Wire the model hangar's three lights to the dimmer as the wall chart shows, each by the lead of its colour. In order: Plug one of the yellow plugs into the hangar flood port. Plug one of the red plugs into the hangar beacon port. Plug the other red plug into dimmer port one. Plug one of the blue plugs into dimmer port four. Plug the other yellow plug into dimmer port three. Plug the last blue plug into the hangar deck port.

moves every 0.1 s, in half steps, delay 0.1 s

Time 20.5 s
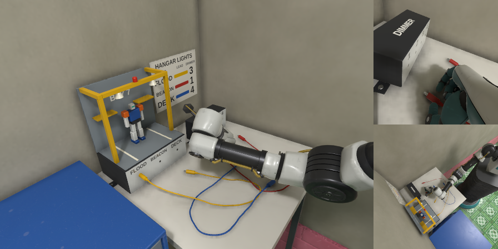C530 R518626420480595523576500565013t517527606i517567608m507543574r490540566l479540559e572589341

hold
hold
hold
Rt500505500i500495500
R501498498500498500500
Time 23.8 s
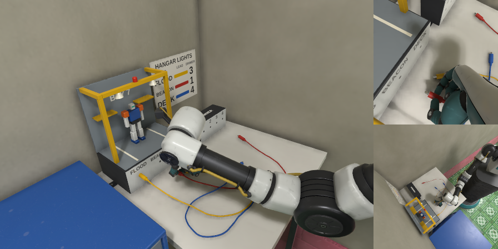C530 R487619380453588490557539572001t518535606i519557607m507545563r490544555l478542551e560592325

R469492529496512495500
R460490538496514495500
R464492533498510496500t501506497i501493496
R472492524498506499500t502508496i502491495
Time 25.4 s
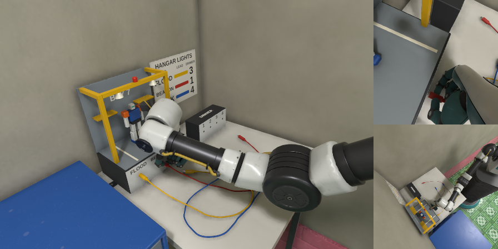C530 R476618390455589492564539566000t518535605i521557607m507545563r490544555l478542551e546579330

R490490503502498501500t503516492i501483490
R492492504
R492492504502498501500
hold
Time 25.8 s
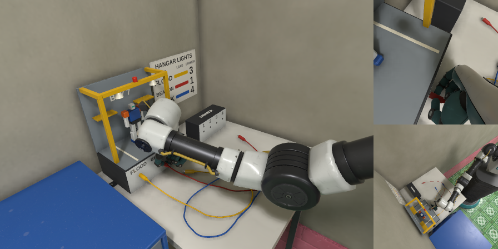C530 R476618391455589492564539566000t517536605i519556607m507545563r490544555l478542551e545578330

R492494504
R491494506
hold
hold
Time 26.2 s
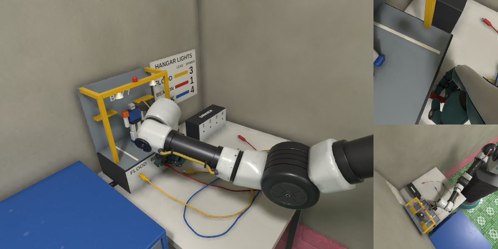C530 R475618391455589492564539567000t516536605i519556608m507545563r490544555l478542551e545578330

R489494505
hold
R489492505
hold
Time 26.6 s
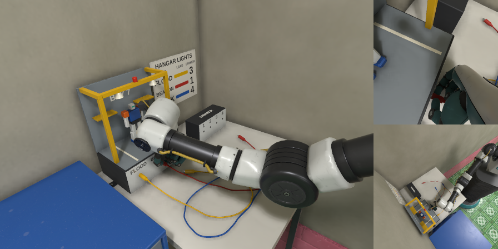C530 R475618392455589492564539567000t517536605i519556608m507545563r490544555l478542551e544577330

hold
R500496497
R502494497
R504494495
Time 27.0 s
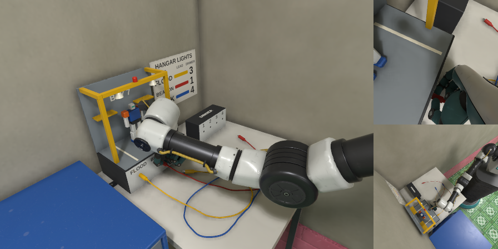C530 R475618392455589492564539567000t517536605i519556608m507545563r490544555l478542551e545577330

R506494495
hold
R505494494t503514492i503485490
Rt503515492
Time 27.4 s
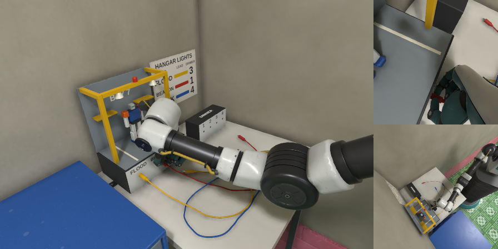C530 R475618392454589492563539567000t518535606i519556608m507545563r490544555l478542551e546578330

Rt503516491i503484489
R504496495i503484489
Rt501509496i501491495
Rt499500500i500499500
R504496495500502500500t500498500i500502500
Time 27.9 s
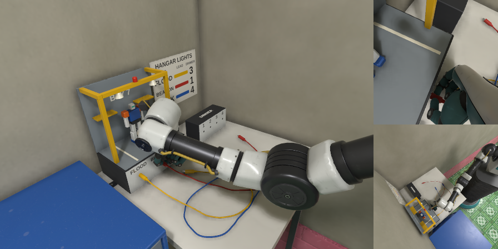C530 R475618391454589492563539567001t518535606i519556608m507545563r490544555l478542551e546578330

Rt500496500i500504500
R504496495500504500500t499491499i499510499m500499503r500499502l500499501
R502496497t499492500i499510499m500499507r500496504l501497503
R506486495502502501500t499497500i499506499m500498507r500499505l500499503
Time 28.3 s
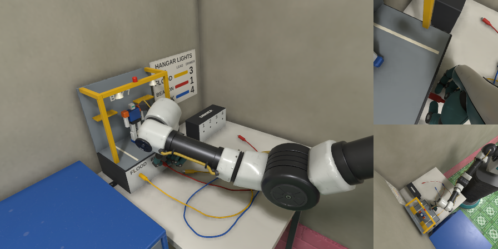C530 R476618391454589492565539566011t518528606i518564608m507544564r490543557l478541551e546578330

R513468489503502502500m500500506r500499503l501498504
R532448484506502505500t500502500i500499500m499500505r499501504l500499505
R560438479508500503500r499500504
R590444489510500497500m500500502
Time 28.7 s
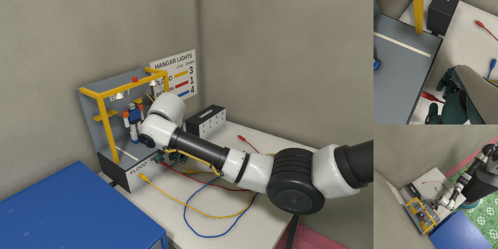C530 R478613390453588495565539566014t517527606i518567607m506543572r490541561l479539556e548581330

R614462507509502492500r500500502l501500502
R622482530509504487500
R619498550509504487500r500499501
R614506564512504487500
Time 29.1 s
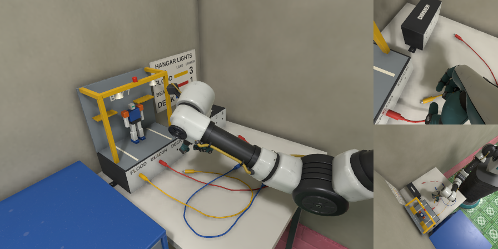C530 R500606393457590502567531567012t517527606i518566607m506543574r490541565l479539559e563589334

R612510570513506485500r500499501
R608510572513506485500
R607510574512506484500
R607510574511506485500
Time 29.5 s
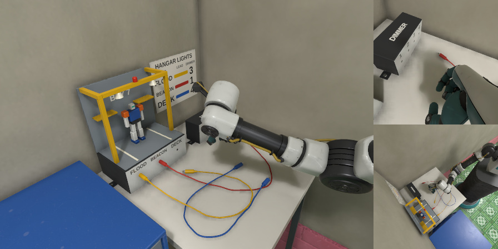C530 R522609408466593511572519567012t517527606i518566607m506543574r490540566l479539560e583589346

R607512574512506487500
R604510571512504487500
R594508564512504487500
R578504552508504489500
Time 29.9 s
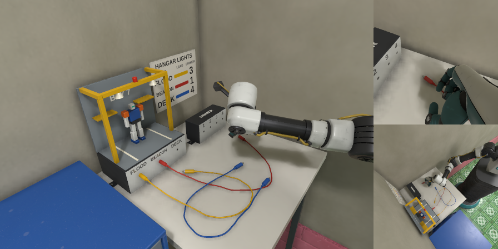C530 R539611421473595519575508566012t517527606i518566607m506543574r490540566l479539560e603580357

R559504538506504492500
R537502524504502495500
hold
R504496501501500498500
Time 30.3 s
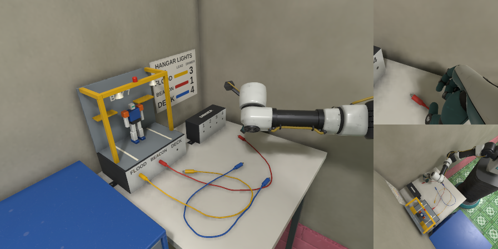C530 R552613430479595524577501564012t517527606i518566607m506543574r490540566l479539560e613571363

hold
hold
R491514508
R482534521500502500500
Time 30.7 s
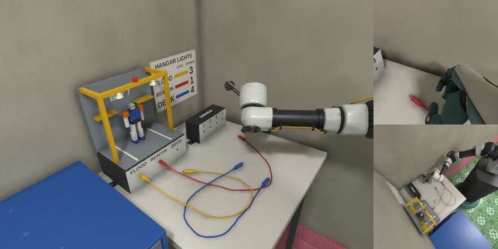C530 R552613431480595524577500564012t517527606i518566607m506543574r490540566l479539560e614571363

R473554527
R474560525
R482556514503502500500
R494544505
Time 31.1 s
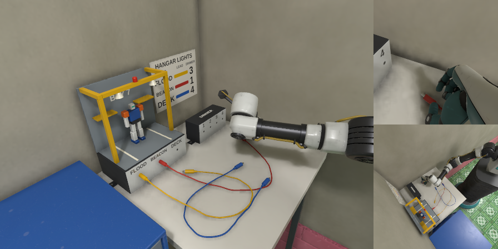C530 R548623436480595523577500563012t517527606i518566607m506543574r490540566l479539560e602580357

R498524499
hold
hold
Rt500499501
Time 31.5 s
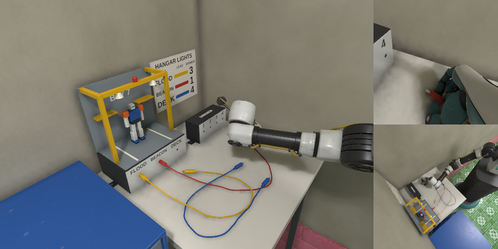C530 R547628436480595525578500563012t518528606i518566607m506543574r490540566l479539560e598583354

hold
Rt500504501i500496501
R501500498500498500500
Ri500495500
R501500498500498500500t500503500i501495500
R501500498500498500500i501495500
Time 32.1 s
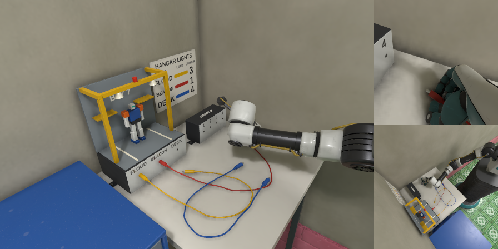C530 R547628437480595525577500564007t518531606i518562608m506543574r490540566l479539560e598583354

Rt500498500i501495500
R501500498500496500500t500496500i500497500
Rt500505498i501495497m500500499r500500499l500500499
Rt501513495i502490494m500500497r500500497l500500497
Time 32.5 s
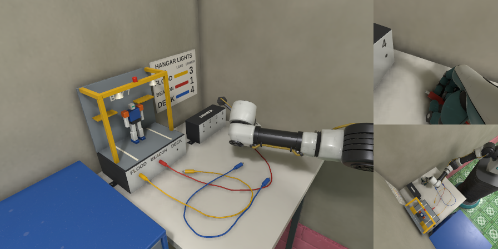C530 R547628437480595525576500565005t518531606i519557608m506543574r490540566l479539560e599583355

R500498497500498500500t502518492i503486491l501500497
R501486498t501515493m500500497r500500497
R501466498499500502500t502515493i503485491m500500497r500500497l501501497
R495440494496500505500t501511495i502488493m500500497
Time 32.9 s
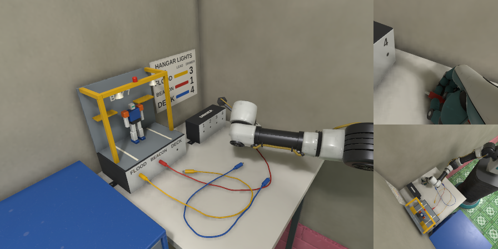C530 R547628437479595524575500566000t518535605i519556607m507543571r490540563l479539557e600583355

R483416485491498508500t501506498i502492496m500500497r500500497l500500498
R462418467484490515500t501505498i501492496m500500497r500501497l500500498
R433440449478482523500t501507496i499491494m500500497l500500498
R418476440473476527500t502510495i501489494m500500497r500501498l500501498
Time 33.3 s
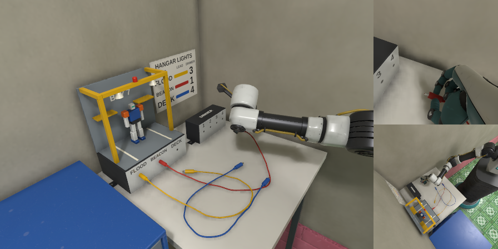C530 R543615434473595518574508567000t517535606i520556608m507544567r490540559l479539554e603576360

R416506446473476527500t502512494i503488493r500501498
R432524465477482521500t502513493i503487492m500501498l500501499
R456534485486490512500t503515492i503485490r500501499l500501499
R478530499494494505500t502514492i503486490m500501499r500501499l500501499
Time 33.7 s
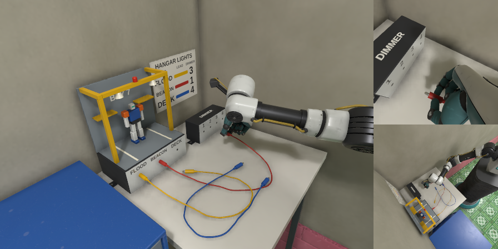C530 R528614423457590497560531574000t517535606i519556608m507544564r490541557l478541552e601576361

Rt502509495i502490494m500501499l500501499
Rt501506497i501493496r500501499
hold
hold
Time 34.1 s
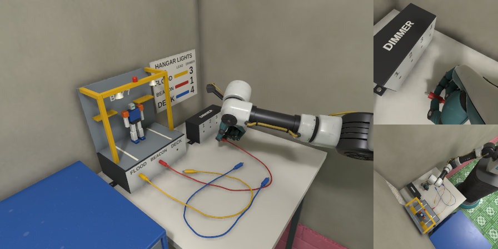C530 R525619423455589493558534574001t518535606i519556608m507545562r490542556l478542551e597578359

hold
R501494498
Re504504508
Re507510515
Re510514520
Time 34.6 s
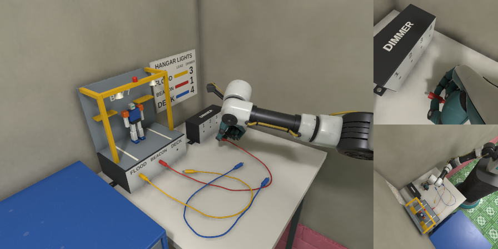C530 R525618423455589494558534574001t518535606i519556608m507545562r490543556l478542550e598578359

Re512512524
Re514512525
Re513510527
Re513506527
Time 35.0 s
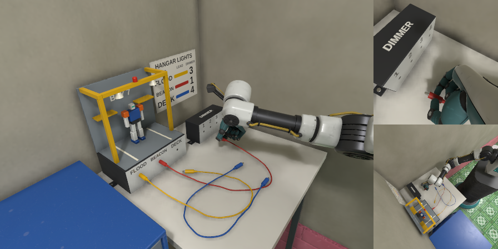C530 R525619423455589494558534574001t518535606i519556608m507545562r490543556l478542550e600582363

Re514502525
R501496498e512500521
Re508500516
hold
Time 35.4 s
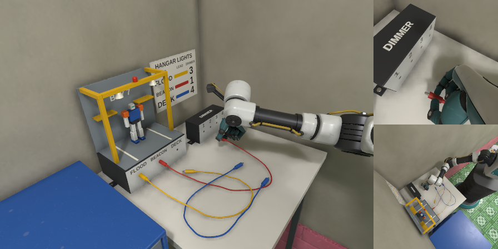C530 R525619423455589494558534574001t518535606i519556608m507545562r490543556l478542550e602583368

hold
hold
hold
hold
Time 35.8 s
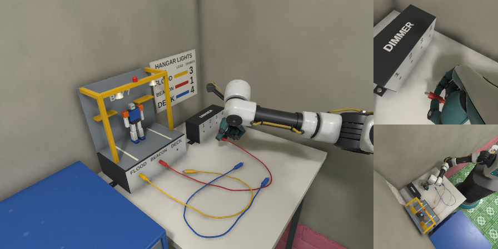C530 R525618423455589494558534574001t518535606i519556608m507545562r490543556l478542550e603582369

hold
R485496514500508500500
R469494529498514499500
R458494534497514498500i502492495m500500501
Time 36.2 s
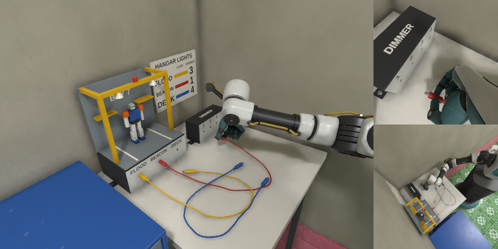C530 R524618425455589495560534572001t518535606i519556608m507545562r490543556l478542550e601584368

R460494530500510497500t502509496i502490494
R469496525501506498500t502511495i503489493
R478496516t502512494i503487492
R487496511t502511494i503488492
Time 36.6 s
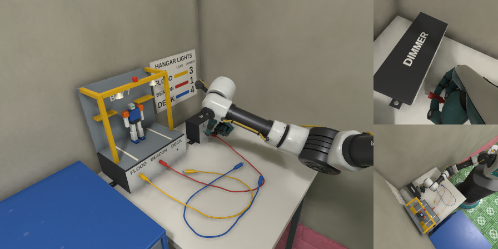C530 R516618431456590496565534568001t518535606i519556608m507545563r490543556l478542550e581590363

R491496506t501507497i501492495m500500499
R492496504t501506498i501493496
R492496504t501506497
hold
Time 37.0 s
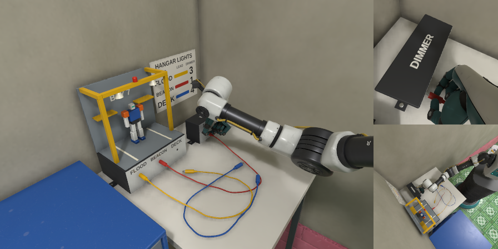C530 R514618433456590497565534568001t518534606i519556608m507545562r490543556l478542550e575590362

Rt502508496i502491495m500500501
Rt502510495i502490493
Rt503512494i503488492
Rt503513493i503487491
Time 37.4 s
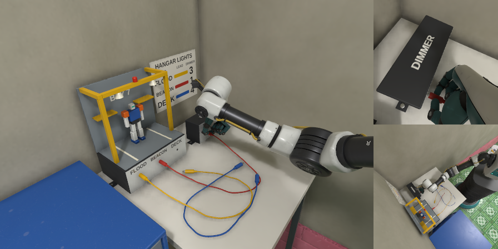C530 R514618433456590497565534568001t517535606i519556608m507545563r490543556l478542550e574589362

R497496500t503516491i503485489
R494496501
R493494502t503517491i503483489
R492494501500498503500i503483489
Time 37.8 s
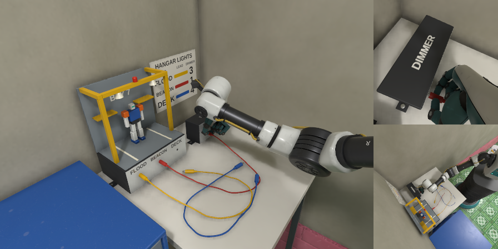C530 R514618433456590497565534568000t517535605i519556608m507545563r490543556l478542550e574589362

R492492501
R492494501
R490494503
hold
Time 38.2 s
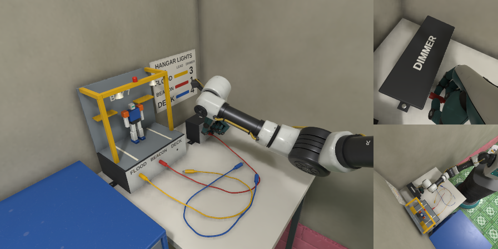C530 R513618434456590496564534568000t516536605i519556608m507545563r490543556l478542550e573589362

R492494504
R490494503
R489494505
hold
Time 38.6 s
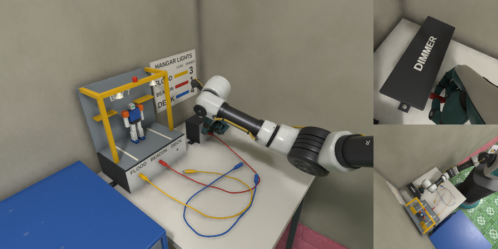C530 R513618434456590496564534568000t516536605i519556608m507545563r490543556l478542550e572589362

hold
hold
hold
R502496497
